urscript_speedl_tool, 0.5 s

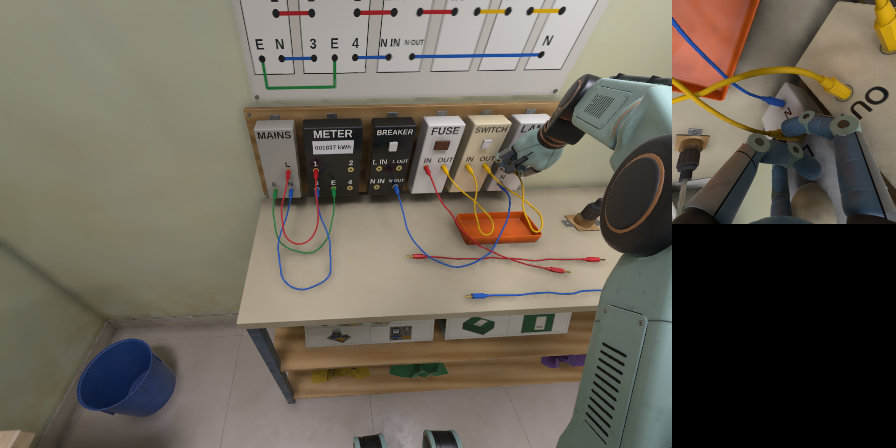R 459 408 589, 8 88 46, -9 -45 89, 18, tips 0 28 102, 11 0 131, -11 0 131. Base. Camera 535, 0 72 70, 100 0 0

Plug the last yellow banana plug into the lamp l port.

speedl(in_tool([-0.001, -0.001, 0.000, 0.00, 0.00, 0.00]), a=5)
rq_move(179)
set_thumb([0.000, 0.000, -0.002])
set_index([0.048, 0.021, 0.034])
set_middle([-0.056, 0.038, 0.034])
set_base([0.000, 0.000, 0.000])
